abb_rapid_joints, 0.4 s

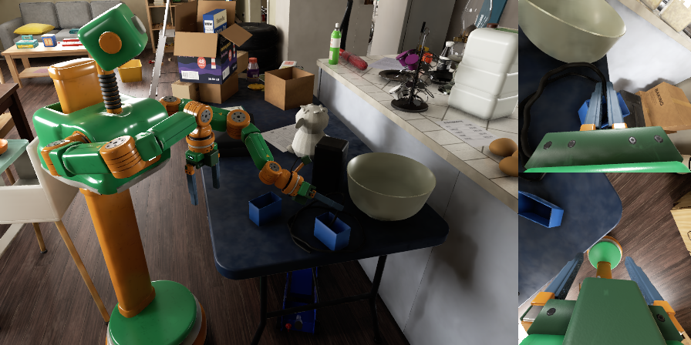R joints 104 0 -82 82 -77 100 -96, 328 34 191, 0 0 -100, 0 -100 0, 80. L joints 83 29 -110 62 23 -52 -44, 622 277 104, 80 39 -46, 59 -62 51, 7. Torso joints 686. Camera 876 -553 743, -46 72 -53, 84 54 0
T_ROB_R: MoveAbsJ [104.3,0.3,-81.7,81.7,-77.0,100.1,-96.4], vmax, fine, tool0;
T_ROB_R: g_MoveTo 80.0;
T_ROB_L: MoveAbsJ [82.8,28.9,-110.5,61.7,22.6,-52.4,-44.5], vmax, fine, tool0;
T_ROB_L: g_MoveTo 7.1;
Set_torso [685.6];

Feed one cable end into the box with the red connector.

T_ROB_R: MoveAbsJ [104.3,0.4,-81.7,81.8,-77.0,100.1,-96.4], vmax, fine, tool0;
T_ROB_L: MoveAbsJ [83.2,34.4,-111.3,58.5,30.3,-31.2,-54.7], vmax, fine, tool0;
T_ROB_L: g_MoveTo 0.0;
